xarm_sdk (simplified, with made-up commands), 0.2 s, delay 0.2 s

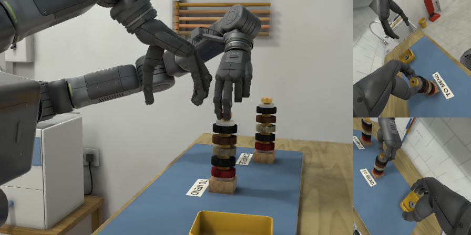R 539 -102 1120, 0 0 -100, 92 40 0, 67, tips 15 5 124, 21 87 125, 4 88 125, -12 88 122, -27 90 109. L 596 120 1059, 0 0 -100, -2 100 0, 21, tips 15 -29 124, 24 -64 125, 6 -65 125, -10 -43 56, -22 -42 51. Camera 766 -897 1233, -26 95 -18, 96 27 1
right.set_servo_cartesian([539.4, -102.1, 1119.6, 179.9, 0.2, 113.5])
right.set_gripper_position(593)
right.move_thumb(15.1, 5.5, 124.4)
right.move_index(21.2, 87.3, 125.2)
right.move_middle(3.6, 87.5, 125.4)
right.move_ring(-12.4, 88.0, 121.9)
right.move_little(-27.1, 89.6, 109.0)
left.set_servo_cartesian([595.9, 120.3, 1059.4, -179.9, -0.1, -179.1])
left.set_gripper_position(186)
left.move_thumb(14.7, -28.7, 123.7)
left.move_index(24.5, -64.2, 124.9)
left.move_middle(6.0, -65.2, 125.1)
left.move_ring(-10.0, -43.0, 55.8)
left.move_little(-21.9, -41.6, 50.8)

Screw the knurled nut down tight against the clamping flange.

right.set_servo_cartesian([539.0, -102.0, 1119.9, 179.9, 0.3, 113.5])
right.set_gripper_position(592)
right.move_thumb(15.2, 5.3, 124.4)
right.move_index(21.1, 88.0, 125.2)
right.move_middle(3.6, 87.7, 125.4)
right.move_ring(-12.4, 88.2, 121.9)
right.move_little(-27.1, 89.7, 109.2)
left.set_servo_cartesian([594.5, 119.8, 1061.3, -180.0, -0.1, -154.3])
left.set_gripper_position(215)
left.move_thumb(14.4, -27.4, 123.8)
left.move_index(24.3, -66.3, 124.9)
left.move_middle(6.0, -67.6, 125.3)
left.move_ring(-10.2, -42.7, 55.7)
left.move_little(-21.4, -41.3, 51.1)
